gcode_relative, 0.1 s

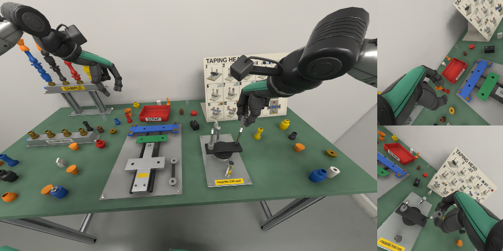R 477 -76 175, 0 0 -100, 97 25 0, 13, tips 15 33 124, 23 61 125, 6 60 125, -10 43 56, -22 42 51. L 525 382 216, -2 1 -100, -99 17 2, 30, tips 15 -25 124, 24 -69 126, 6 -69 125, -10 -40 66, -22 -39 59. Base. Head 12 31. Camera 165 19 405, 74 18 -65, 20 -98 -4

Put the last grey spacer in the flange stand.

T1 G91 G1 X-0.8 Y-0.1 Z-2.0 A0.0 B0.0 C0.0 S0.1
